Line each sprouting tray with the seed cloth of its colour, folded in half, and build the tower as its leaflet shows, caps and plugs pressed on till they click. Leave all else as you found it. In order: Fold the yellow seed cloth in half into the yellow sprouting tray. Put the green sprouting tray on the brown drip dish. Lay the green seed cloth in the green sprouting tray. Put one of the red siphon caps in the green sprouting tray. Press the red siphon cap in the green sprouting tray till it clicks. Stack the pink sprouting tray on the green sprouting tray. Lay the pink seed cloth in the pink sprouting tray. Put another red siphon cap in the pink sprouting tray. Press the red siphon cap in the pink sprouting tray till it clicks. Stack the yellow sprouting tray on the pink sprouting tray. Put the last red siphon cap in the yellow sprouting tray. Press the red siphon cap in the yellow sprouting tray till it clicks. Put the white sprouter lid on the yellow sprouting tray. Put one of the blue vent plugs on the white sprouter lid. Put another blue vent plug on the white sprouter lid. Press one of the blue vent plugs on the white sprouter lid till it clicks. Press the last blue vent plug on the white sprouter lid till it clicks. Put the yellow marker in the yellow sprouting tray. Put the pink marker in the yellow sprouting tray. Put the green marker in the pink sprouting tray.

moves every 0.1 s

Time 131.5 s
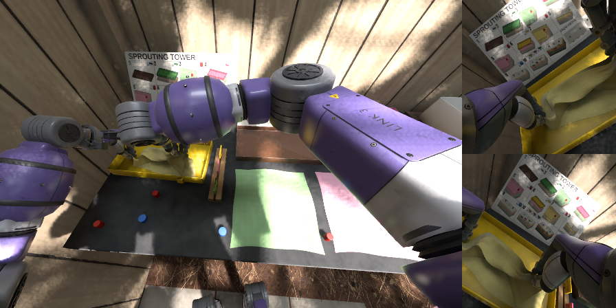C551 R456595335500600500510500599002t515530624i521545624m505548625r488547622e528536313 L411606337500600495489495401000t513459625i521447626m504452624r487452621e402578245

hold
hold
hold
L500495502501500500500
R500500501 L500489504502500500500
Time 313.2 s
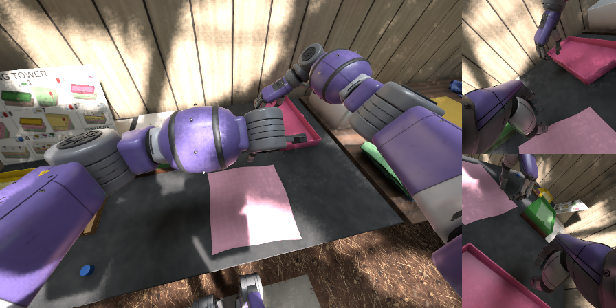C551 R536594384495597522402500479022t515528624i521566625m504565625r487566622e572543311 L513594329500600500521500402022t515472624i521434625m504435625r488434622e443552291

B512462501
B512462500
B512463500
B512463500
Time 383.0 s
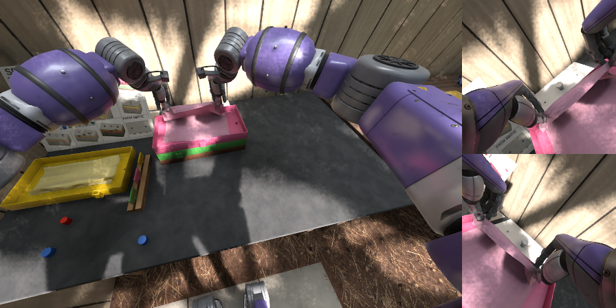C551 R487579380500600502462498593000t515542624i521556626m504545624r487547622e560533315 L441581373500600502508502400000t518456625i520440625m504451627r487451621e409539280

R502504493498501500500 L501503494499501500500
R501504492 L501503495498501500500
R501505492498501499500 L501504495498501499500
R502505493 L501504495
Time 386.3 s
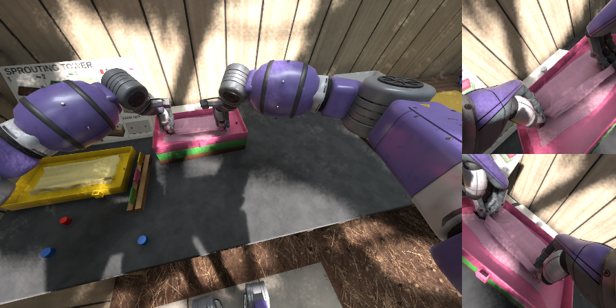C551 R490595363501600493466507594000t515542624i521556626m504545624r487547622e567540313 L443595359501600493503493400000t518456625i520440625m504451627r487451621e403546274

L501501500
hold
hold
hold
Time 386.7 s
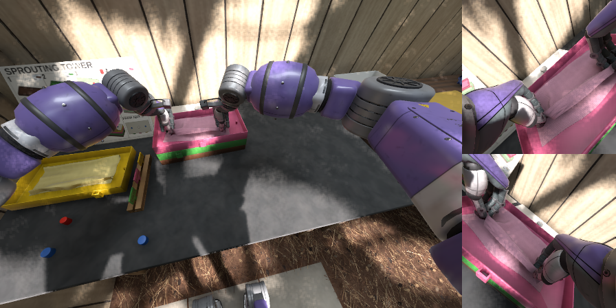C551 R490595363501600493466507594000t515542624i521556626m504545624r487547622e567540313 L443595359501600493503493400000t518456625i520440625m504451627r487451621e403546274

hold
R500499500 L499499500
L499497500
R500498500 L499496499e498494500
R501498501 L500496499
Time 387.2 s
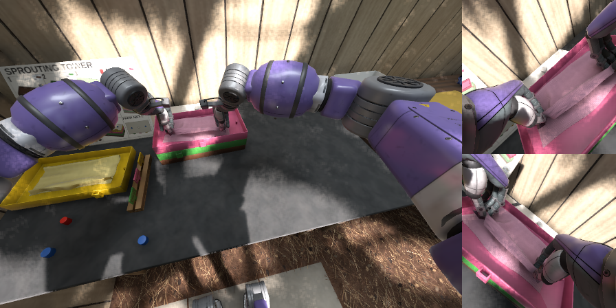C551 R490595363501600493466507594000t515542624i521556626m504545624r487547622e567540313 L443594359501600493503493400000t518456625i520440625m504451627r487451621e403546274

R501497501 L500496499
L500497499
L499497500
hold
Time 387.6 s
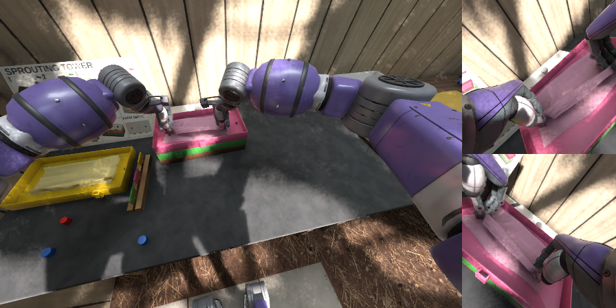C551 R490594363501600493466507594000t515542624i521556626m504545624r487547622e567539313 L443593359501600493503493400000t518456625i520440625m504451627r487451621e402545274

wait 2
Rt501509497i499493498m500501500r500501500 Lt498491496i500503499m500504497r500498501
Rt501499499i500500499m500509501r500509500 Lt497501499i501500500m500495499r500492501
Rt500489501i500508500m499517502r499519502 Lt497513500i501495501m500485500r500490500
Rt500485501i500510500m500515501r500514500 Lt497517500i500494501m500483500r500486500
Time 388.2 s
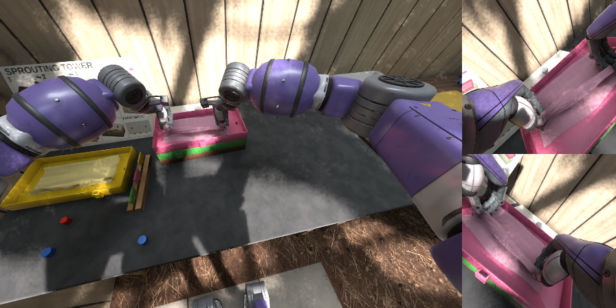C551 R490594363501600493466507594006t515537624i521560625m504556625r487560623e567539313 L443593359501600493503493400006t516462624i521438625m504442626r487444622e402545274

Rt500485501i500510500m500516501r501510499 Lt498516501i500494501m500486500r500489500
Rt500493500i500505500m500508500r501505498 Lt499508500i500497500m500494499r500492500
Rm500504500 Li500499500
Rr500502500
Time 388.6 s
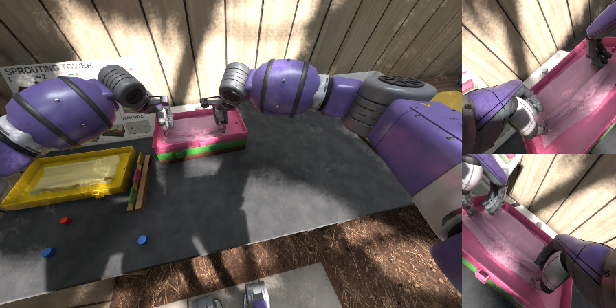C551 R490594363501600493466507594025t515527624i521567625m504567625r488567621e567539313 L443593359501600493503493400025t515473624i521433625m504433625r487434622e402545274

hold
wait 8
R499495500 L501497500
R499491500 L501493500
R500489500 L500491500
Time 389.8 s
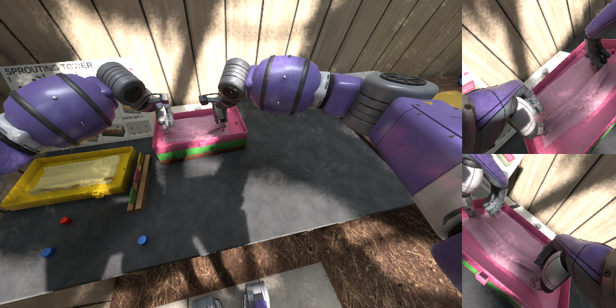C551 R490592363501600493466507594025t515527624i521567625m504567625r488567621e567539313 L443591359501600493503493400025t515473624i521433625m504433625r487434622e402544274

R500489500 L500490500501499500500
R501483500502502500500 L501484499502495501500
R502476499504503501500i500499500 L501478497504490501500
R503472499505503501500 L501474495505488501500
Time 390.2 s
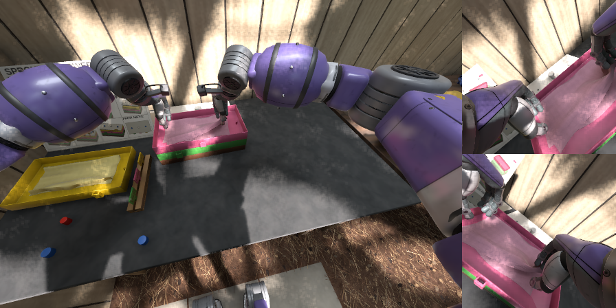C551 R490585363500600496468504595025t515527624i521567625m504567625r488567621e569536313 L443585358501600496511496401025t515473624i521433625m504433625r487434622e402542274

R502474498505503500500e504486500 L501475495505489501500
R501484499 L500484498503493501500
R501495500
R501501500500500500500 L501501500
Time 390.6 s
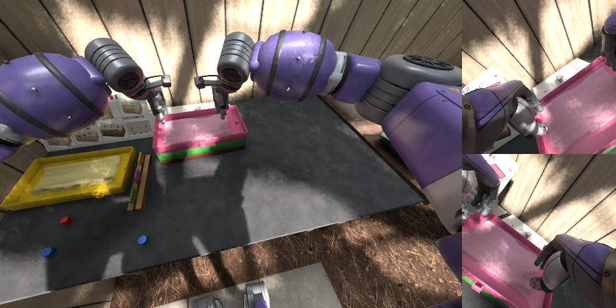C551 R491578363500600500471500596024t515527624i521566625m504567625r488567621e570532313 L443578357500600501521501402025t515473624i521433625m504433625r487434622e401540274

R500500500
hold
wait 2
Lt500501500i500498500m500501500
Lt500509502i499489502m500508496r501504498
